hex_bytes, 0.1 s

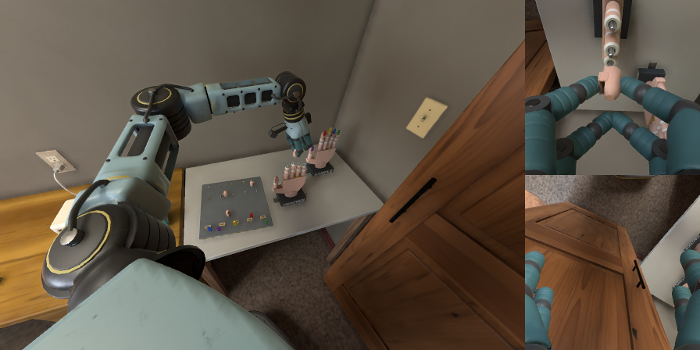R 364 47 67, 0 100 0, -78 0 63, 112, tips 19 -66 131, 19 66 131, -19 66 131, -19 -66 131. L 133 377 497, 29 95 10, -32 0 95, 12, tips 19 12 130, 19 -16 130, -19 -4 130, -19 5 130. Base. Head 39 46. Camera 652, 0 72 70, 100 0 0

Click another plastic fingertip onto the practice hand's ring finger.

8008008008008008000008008008008008008008008008008008008007EF7FB852800800800FFF800800800800800800800800800800800800800800800800800
